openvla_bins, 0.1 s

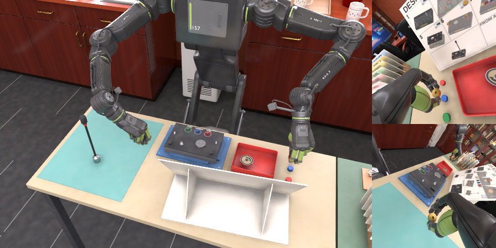R -182 63 1253, 2 72 70, 99 10 -12, 17, tips 15 30 124, 24 60 125, 6 63 125, -10 42 56, -22 42 51. L 390 119 1177, 2 72 69, 1 -69 72, 16, tips 15 -30 124, 25 -62 126, 6 -62 125, -10 -42 56, -22 -42 51. Base. Camera 1789, -2 -72 -69

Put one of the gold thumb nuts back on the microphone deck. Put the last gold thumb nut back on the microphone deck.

138 123 130 128 103 103 4 128 128 128 128 128 128 128 128 128 128 128 128 128 128 128 107 122 132 128 124 124 5 128 128 128 128 128 128 128 128 128 128 128 128 128 128 128 128 128 128
